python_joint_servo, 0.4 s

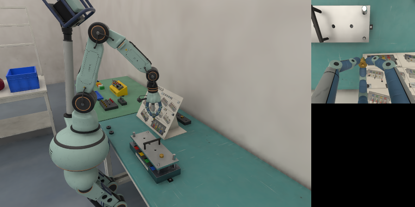R joints 22 6 124 5 42 -85, 335 -138 203, 1 0 -100, 51 86 1, 16, tips 0 -16 145, 13 8 145, -15 8 145. Torso joints 280. Base. Camera -199 -1156 765, 44 81 -39, 88 -48 -2
arm.servo_j([0.391, 0.103, 2.171, 0.085, 0.739, -1.486])
arm.gripper.move(0.016)
arm.move_thumb(0.000, -0.016, 0.145)
arm.move_index(0.013, 0.008, 0.145)
arm.move_middle(-0.015, 0.008, 0.145)
torso.move(0.280)
base.move(0.000, 0.000, 0.000)

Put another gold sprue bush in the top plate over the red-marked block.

arm.servo_j([0.587, 0.133, 2.388, 0.147, 0.517, -1.756])
arm.gripper.move(0.002)
arm.move_thumb(0.000, -0.006, 0.140)
arm.move_index(0.001, 0.000, 0.138)
arm.move_middle(-0.002, -0.003, 0.137)
